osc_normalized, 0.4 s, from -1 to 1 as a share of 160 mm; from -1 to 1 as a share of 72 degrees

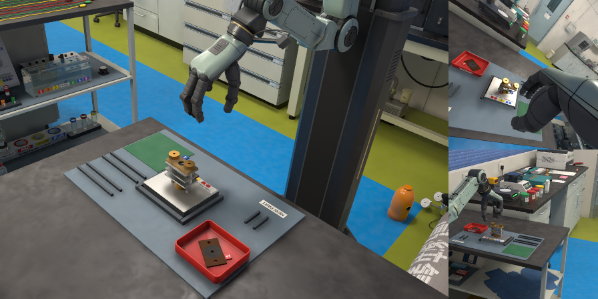R 472 -12 184, 0 0 -100, 98 -21 0, 60, tips 19 16 149, 31 96 150, 8 95 150, -13 48 80. Base. Camera 1066 585 641, -61 -57 -56, -71 70 8

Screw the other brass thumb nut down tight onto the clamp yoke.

done
